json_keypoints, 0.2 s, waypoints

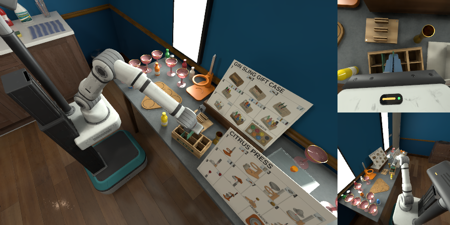R 421 -529 117, 46 5 -89, 10 -99 0, 2. Base. Camera 9 -796 857, 40 47 -79, 77 -64 0
{"arm": {"points": [366.4, -534.3, 223.1, 420.2, -517.8, 116.6, 422.5, -539.7, 116.6]}, "base": [0.0, 0.0, 0.000]}

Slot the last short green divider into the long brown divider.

{"arm": {"points": [365.6, -534.9, 213.5, 419.4, -518.8, 107.0, 421.7, -538.6, 107.0]}, "base": [0.2, 0.0, 0.001]}
